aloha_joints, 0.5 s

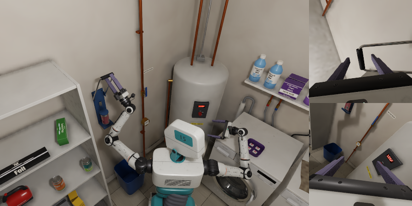R joints 12 63 27 109 -69 83 -59, 453 -326 1054, 53 72 -45, 83 -36 42, 128. L joints 93 53 -33 107 155 69 -52, 417 477 1558, 38 56 73, 51 53 -68, 85. Torso joints 267. Camera -705 155 2290, 76 1 -64, 3 -100 2
[1.632, 0.923, -0.582, 1.860, 2.713, 1.197, -0.912, 0.67, 0.215, 1.091, 0.477, 1.906, -1.198, 1.441, -1.030, 1.00, 0.267]

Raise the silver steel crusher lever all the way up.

[1.681, 0.906, -0.575, 1.767, 2.748, 1.133, -0.931, 0.67, 0.214, 1.091, 0.477, 1.905, -1.198, 1.441, -1.031, 1.00, 0.267]
